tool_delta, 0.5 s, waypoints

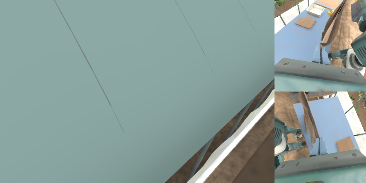R 25 557 1363, 56 83 3, 48 -29 -83, 2. L 320 638 1561, -51 58 -64, -78 2 63, 3. Base. Camera 1065, 1 66 75, 100 -2 0

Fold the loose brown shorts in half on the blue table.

R507494482502503501498 L507508495498500502497 B500500500
